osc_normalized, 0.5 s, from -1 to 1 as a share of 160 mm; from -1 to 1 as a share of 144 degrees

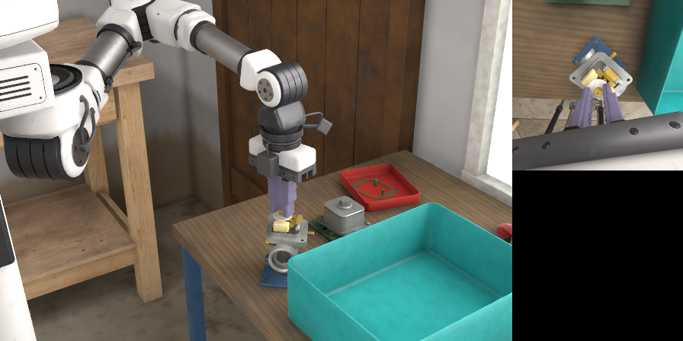R 587 -116 135, -1 0 -100, 27 -96 0, 17. Base. Camera 25 -997 758, 44 76 -47, 86 -52 -3

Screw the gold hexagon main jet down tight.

[0.000, 0.000, 0.000, 0.003, 0.000, 0.222, 0.69, 0.000, 0.000, 0.000]
